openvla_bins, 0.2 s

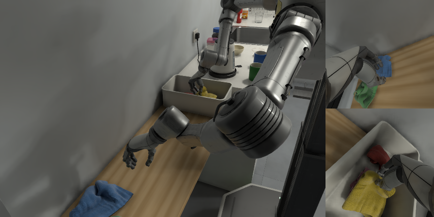R 215 -87 1491, 31 86 39, -83 5 55, 0, tips 18 44 133, 24 61 135, 6 61 135, -11 55 132. L -78 192 906, -1 83 55, 99 8 -10, 32, tips 15 -27 134, 25 -75 135, 7 -75 135, -11 -75 131. Camera 818, -6 -84 -54

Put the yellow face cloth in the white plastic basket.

125 129 130 132 124 132 1 129 128 128 128 128 128 128 128 128 128 128 128 128 128 128 128 128 128 78 128 128 128 128 128 128 128 128 128 128 128 128
